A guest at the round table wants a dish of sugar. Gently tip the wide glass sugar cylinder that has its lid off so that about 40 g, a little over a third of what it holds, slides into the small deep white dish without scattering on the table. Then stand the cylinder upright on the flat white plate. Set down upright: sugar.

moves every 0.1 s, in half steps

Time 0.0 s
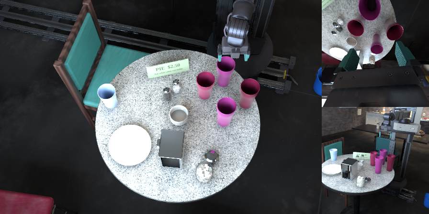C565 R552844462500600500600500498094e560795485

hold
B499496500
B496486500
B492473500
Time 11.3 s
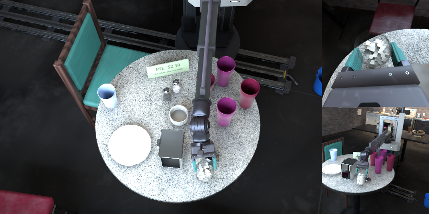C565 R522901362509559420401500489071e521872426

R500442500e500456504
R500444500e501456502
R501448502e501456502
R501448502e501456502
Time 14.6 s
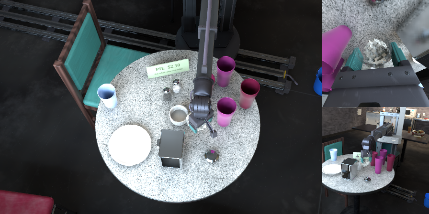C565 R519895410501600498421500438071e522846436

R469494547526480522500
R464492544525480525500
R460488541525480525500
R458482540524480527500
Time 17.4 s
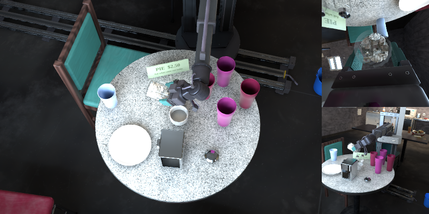C565 R482877439427563526466500406071e521847451

hold
hold
hold
hold
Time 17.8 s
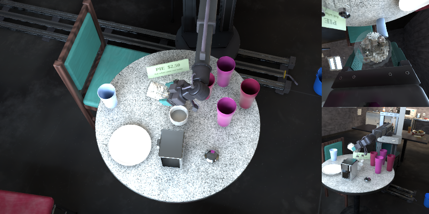C565 R482877439427563526466500406071e521847451

R501498502
R501506502e502508499
R500518500e502522499
R500534500e499534498
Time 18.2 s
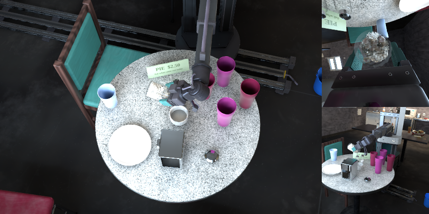C565 R482879439427563526466500406071e521848451

R500548500e500544500
R500558500e496546501
R502554499e498544501
R503550501e502544499
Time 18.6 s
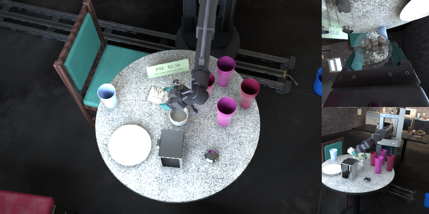C565 R481889439428565526466500406071e520858451

R501546502e502544499
R500550500e500544500
R500548500e499544498
R500542500e504544499
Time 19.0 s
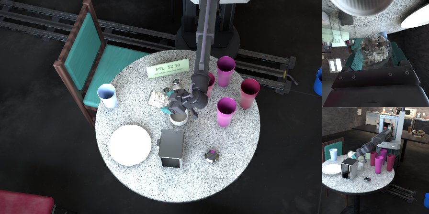C565 R482900439428564526466500406071e520868451

R500528500e506536498
hold
hold
hold
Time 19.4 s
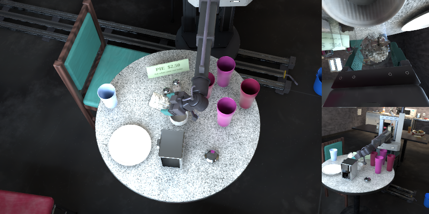C565 R482904439427563526466500406071e521873451

hold
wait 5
R502494499501500504500
R504482499504500511500
R504470499508500520500
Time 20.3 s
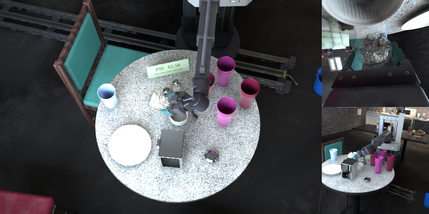C565 R482902439425560527466500406071e522873451

R507462497508500525500
R507460497508500527500
R500460500510500524500
R493462503509500522500
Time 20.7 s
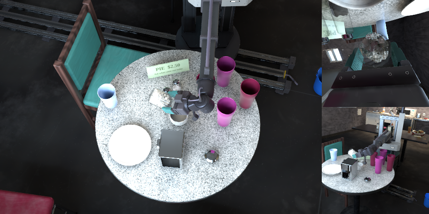C565 R483895439416545530466500406071e526873449

R514474497506500515500
R532488489503500507500
R509496496
R476498510
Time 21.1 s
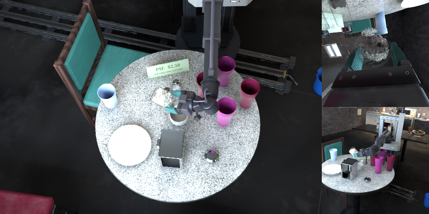C565 R485892438413538531466500406071e530873447

R491498504
R522498491
R509498496
R478498509
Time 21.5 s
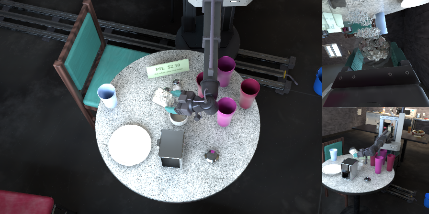C565 R486892437413538531466500406071e530873447

R493498503
R525498492
R509498496
R476498510
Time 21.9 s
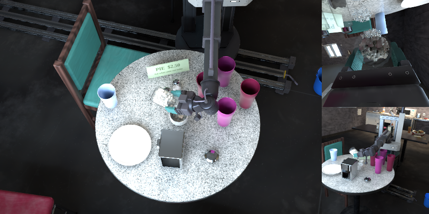C565 R485892438413538531466500406071e530873447

R491498504
R525498492
R509498496
R478498509
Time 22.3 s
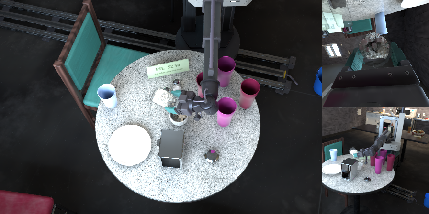C565 R486892437413538531466500406071e530873447

R493498503
R525498492
R509498496
R476498510
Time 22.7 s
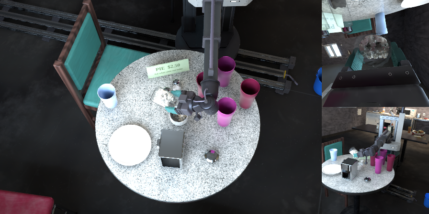C565 R485892438413538531466500406071e530873447

R491498504
R527498492
R520498492
R493500503500500500500
